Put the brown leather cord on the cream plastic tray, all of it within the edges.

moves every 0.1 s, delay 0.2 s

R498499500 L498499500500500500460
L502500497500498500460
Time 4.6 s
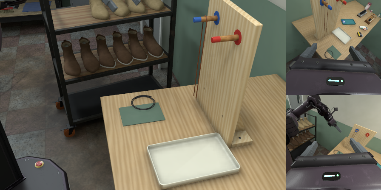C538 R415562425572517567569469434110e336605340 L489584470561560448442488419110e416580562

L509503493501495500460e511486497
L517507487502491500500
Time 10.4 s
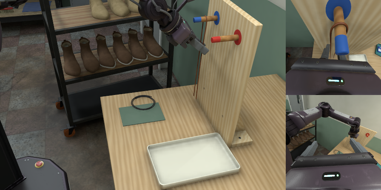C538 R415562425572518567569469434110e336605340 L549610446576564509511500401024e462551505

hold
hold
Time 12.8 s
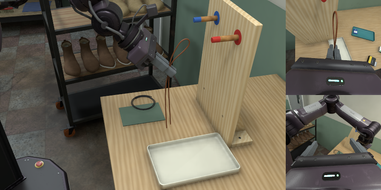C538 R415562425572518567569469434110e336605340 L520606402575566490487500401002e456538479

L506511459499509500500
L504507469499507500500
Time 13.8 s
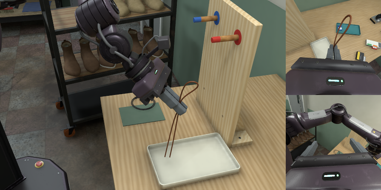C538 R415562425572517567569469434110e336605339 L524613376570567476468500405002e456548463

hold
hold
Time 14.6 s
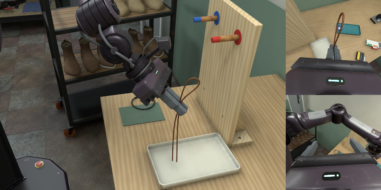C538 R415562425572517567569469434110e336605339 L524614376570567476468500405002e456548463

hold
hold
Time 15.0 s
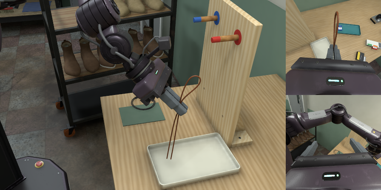C538 R415562425572517567569469434110e336605339 L524613376570567476468500405002e456548463

hold
hold
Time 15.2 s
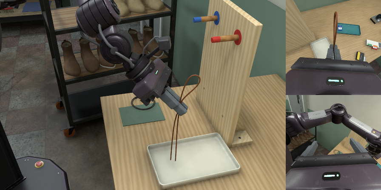C538 R415562425572517567569469434110e336605339 L524613376570567476468500405002e456548463

hold
hold
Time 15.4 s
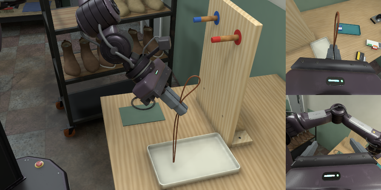C538 R415562425572517567569469434110e336605340 L524613376570567476468500405002e456548463

hold
hold
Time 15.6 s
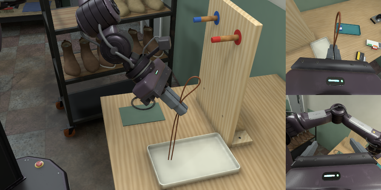C538 R415562425572517567569469434110e336605340 L524613376570567476468500405002e456548463

hold
hold
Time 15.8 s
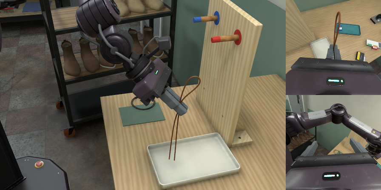C538 R415562425572517567569469434110e336605340 L524613376570567476468500405002e456548463

hold
hold
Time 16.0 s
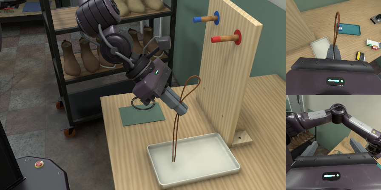C538 R415562425572517567569469434110e336605339 L524613376570567476468500405002e456548463

hold
hold
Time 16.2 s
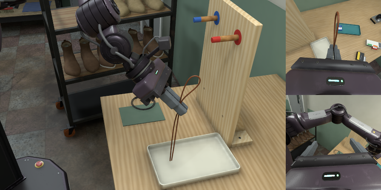C538 R415562425572517567569469434110e336605339 L524613376570567476468500405002e456548463

hold
hold
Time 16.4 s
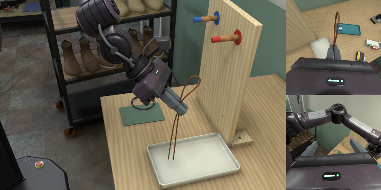C538 R415562425572517567569469434110e336605339 L524613376570567476468500405002e456548463

hold
hold
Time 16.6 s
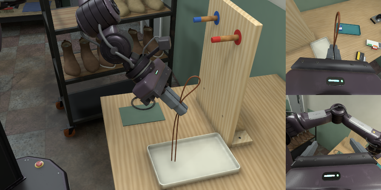C538 R415562425572517567569469434110e336605339 L524613376570567476468500405002e456548463

hold
hold
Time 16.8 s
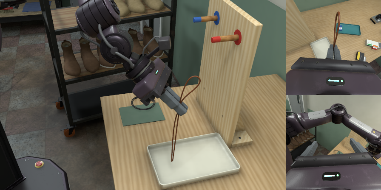C538 R415562425572517567569469434110e336605340 L524613376570567476468500405002e456548463

hold
hold
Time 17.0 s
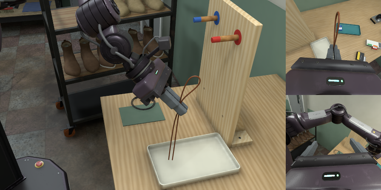C538 R415562425572517567569469434110e336605339 L524613376570567476468500405002e456548463

hold
hold
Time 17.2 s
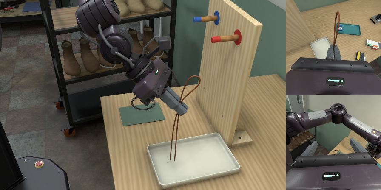C538 R415562425572517567569469434110e336605339 L524613376570567476468500405002e456548463

hold
hold
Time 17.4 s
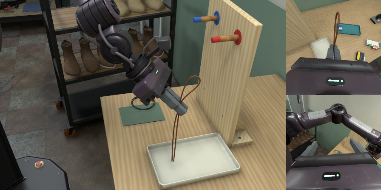C538 R415562425572517567569469434110e336605339 L524613376570567476468500405002e456548463

hold
hold
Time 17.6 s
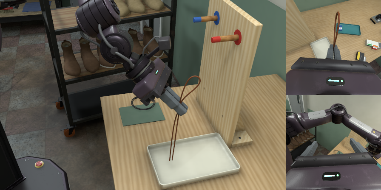C538 R415562425572517567569469434110e336605339 L524613376570567476468500405002e456548463

hold
hold
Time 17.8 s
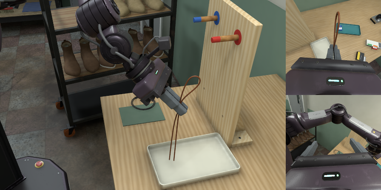C538 R415562425572517567569469434110e336605339 L524613376570567476468500405002e456548463

hold
hold
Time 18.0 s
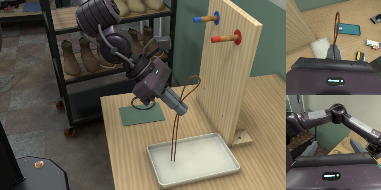C538 R415562425572517567569469434110e336605340 L524613376570567476468500405002e456548463

hold
hold
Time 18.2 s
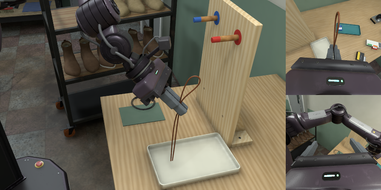C538 R415562425572517567569469434110e336605339 L524613376570567476468500405002e456548463

hold
hold
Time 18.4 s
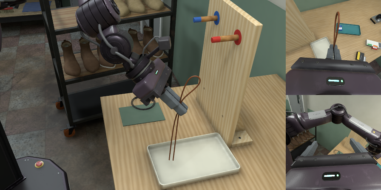C538 R415562425572517567569469434110e336605339 L524613376570567476468500405002e456548463

hold
hold
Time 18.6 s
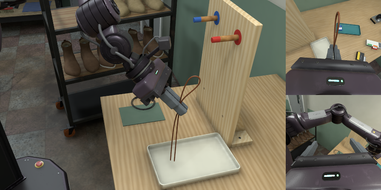C538 R415562425572517567569469434110e336605339 L524613376570567476468500405002e456548463

hold
hold
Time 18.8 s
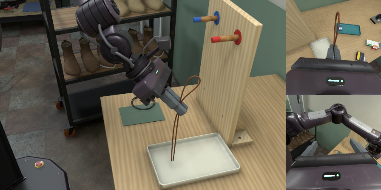C538 R415562425572517567569469434110e336605339 L524613376570567476468500405002e456548463

hold
hold
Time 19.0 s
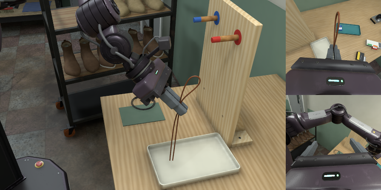C538 R415562425572517567569469434110e336605340 L524613376570567476468500405002e456548463

hold
hold
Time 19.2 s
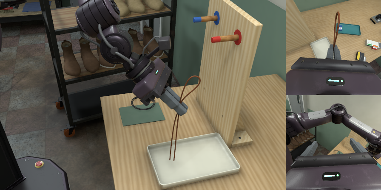C538 R415562425572517567569469434110e336605339 L524613376570567476468500405002e456548463

hold
hold
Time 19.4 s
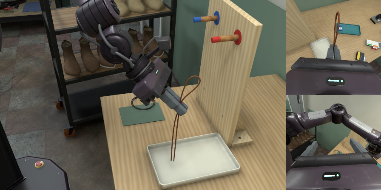C538 R415562425572517567569469434110e336605339 L524613376570567476468500405002e456548463

hold
hold
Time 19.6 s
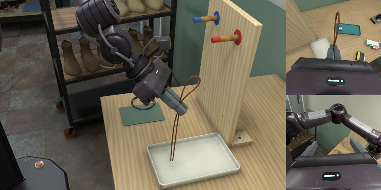C538 R415562425572517567569469434110e336605339 L524613376570567476468500405002e456548463

hold
hold
